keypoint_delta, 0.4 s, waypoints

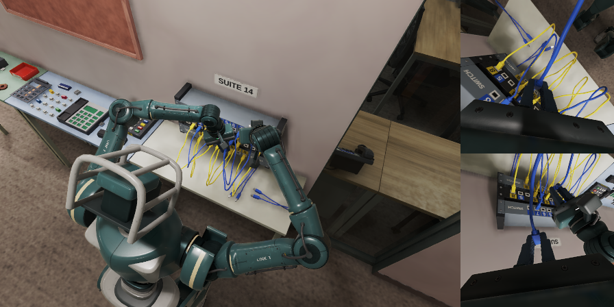R 101 694 596, -8 69 72, -99 0 -11, 14. L 14 862 648, 27 96 6, -95 27 -12, 14. Base. Camera 1929, 3 81 59, 100 -4 0

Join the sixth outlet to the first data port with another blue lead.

R484607517510537450537537459 L459523484509478584484488568 B500500500
